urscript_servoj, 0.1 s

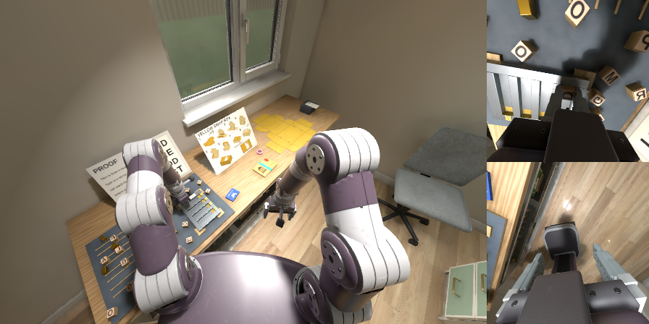R joints -15 15 26 123 0 15 15, 330 -117 179, 0 0 -100, 0 -100 0, 94. L joints 25 48 24 92 1 16 115, 412 350 53, 0 0 -100, 64 77 -1, 24. Torso joints 764. Base. Camera 21 7 858, 67 5 -74, 8 -100 0
servoj([-0.2599, 0.2674, 0.4622, 2.1490, -0.0011, 0.2635, 0.2610]) # right
rq_move(0) # right
servoj([0.4320, 0.8416, 0.4148, 1.6110, 0.0108, 0.2777, 2.0034]) # left
rq_move(190) # left
set_torso([0.764])
set_base([0.000, 0.000, 0.0000])

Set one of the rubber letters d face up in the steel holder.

servoj([-0.2604, 0.2678, 0.4620, 2.1485, -0.0016, 0.2639, 0.2620]) # right
servoj([0.4326, 0.8496, 0.4168, 1.6062, 0.0099, 0.2730, 2.0041]) # left
rq_move(222) # left
set_base([0.000, 0.000, -0.0001])
